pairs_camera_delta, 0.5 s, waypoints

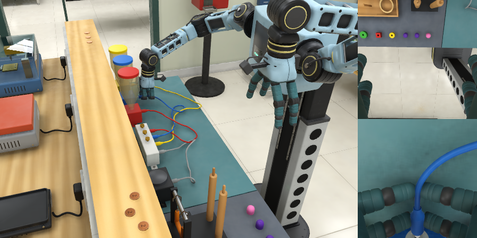R -162 -93 1661, -13 83 54, 31 55 -78, 1, tips 19 -8 108, 19 9 108, -19 12 107, -19 -12 107. L 214 -30 803, -1 82 57, -32 -55 78, 112, tips 19 66 131, 19 -66 131, -19 -66 131, -19 66 131. Base. Camera 1690, 1 -82 -57

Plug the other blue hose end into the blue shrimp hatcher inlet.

R: position x=-20 y=+4 z=-4 rotation rx=-2.8 ry=-5.0 rz=+7.3 grip=-1 thumb thumb_x=+0 thumb_y=+15 thumb_z=-14 index index_x=+0 index_y=-22 index_z=-22 middle middle_x=+0 middle_y=-21 middle_z=-20 ring ring_x=+0 ring_y=+21 ring_z=-22 | L: position x=+1 y=-1 z=+0
